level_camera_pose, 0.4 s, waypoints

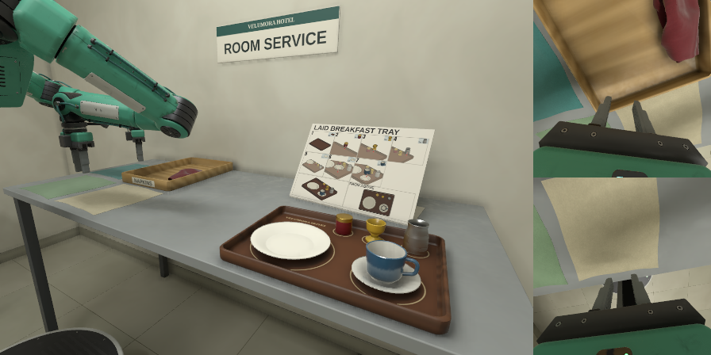R -612 206 900, 1 100 -1, 86 -2 -51, 33. L -549 222 1188, 1 100 0, 48 -1 -88, 40. Base. Camera 335, 0 25 97, 100 0 0
R347552475501600499586498449033 L363555547501600500548499412040 B500500500

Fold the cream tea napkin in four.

R329557484501600499586499449033 L352559542500600499571500429040
